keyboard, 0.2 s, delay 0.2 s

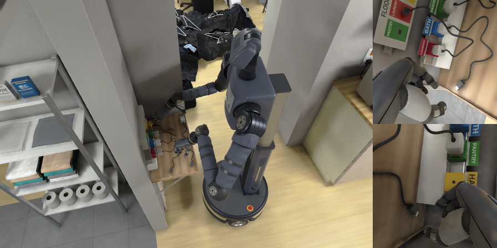R -287 1317 1131, -58 74 33, -48 1 -88, 14, tips 15 26 124, 15 68 125, 6 43 74, -10 40 66, -22 39 59. L -102 1221 769, -15 93 -34, 92 0 -40, 15, tips 15 -26 124, 15 -68 125, 7 -44 74, -10 -40 66, -22 -39 60. Base. Camera 1385, -5 78 63, 100 6 0

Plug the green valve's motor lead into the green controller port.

R> a3 f3 s4 k1 x1
